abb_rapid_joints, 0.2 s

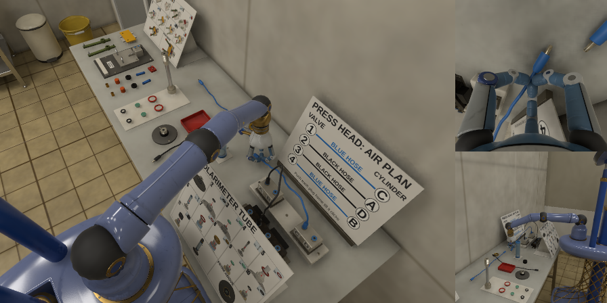R joints -16 82 4 33 -17 74 32, 663 127 24, -7 -24 -97, 98 -18 -3, 3, tips 0 -11 132, 8 6 132, -5 5 130. Torso joints 594. Base. Camera 160 -317 982, 35 47 -81, 80 -60 0
MoveAbsJ [-15.8,81.7,3.7,32.6,-16.6,74.4,32.4], vmax, fine, tool0;
g_MoveTo 2.5;
Set_thumb [0.0,-11.0,132.4];
Set_index [8.2,5.7,132.3];
Set_middle [-4.6,5.0,130.4];
Set_torso [594.2];
Set_base [0.0,0.0,0.0];

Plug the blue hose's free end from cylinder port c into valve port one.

MoveAbsJ [-15.8,80.1,3.7,33.8,-16.5,74.9,32.3], vmax, fine, tool0;
g_MoveTo 0.0;
Set_thumb [0.0,-4.6,128.7];
Set_index [1.7,1.2,127.8];
Set_middle [-2.1,1.5,127.9];
Set_base [0.0,-0.2,0.0];
